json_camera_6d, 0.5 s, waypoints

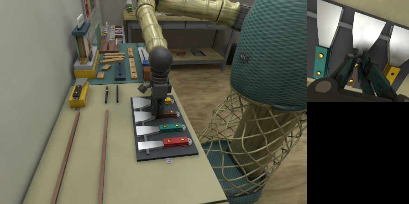R 16 35 759, -4 81 59, -16 -59 79, 12. Base. Camera 523, 4 -81 -59
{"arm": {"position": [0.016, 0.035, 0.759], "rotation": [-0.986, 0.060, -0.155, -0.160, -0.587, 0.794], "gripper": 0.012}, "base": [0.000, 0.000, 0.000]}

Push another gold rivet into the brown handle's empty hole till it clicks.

{"arm": {"position": [0.016, 0.034, 0.759], "rotation": [-0.986, 0.059, -0.155, -0.160, -0.587, 0.794], "gripper": 0.027}, "base": [0.000, 0.000, 0.000]}
